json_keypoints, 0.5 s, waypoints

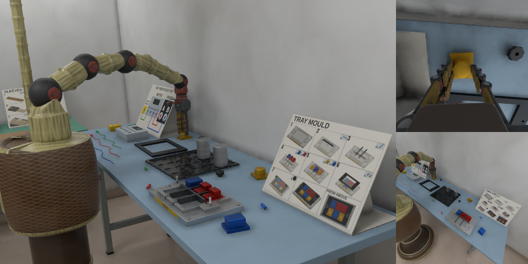R 749 419 845, 0 1 -100, 20 -98 -1, 40. Base. Camera -10 -1777 1376, 35 91 -23, 93 -37 -7
{"arm": {"points": [749.4, 418.8, 965.2, 742.8, 449.0, 845.4, 755.0, 389.9, 845.0]}, "base": [0.0, 0.0, 0.000]}

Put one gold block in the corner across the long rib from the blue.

{"arm": {"points": [742.0, 399.9, 1040.3, 736.4, 425.2, 920.5, 746.6, 375.9, 920.2]}, "base": [0.0, 0.3, 0.000]}
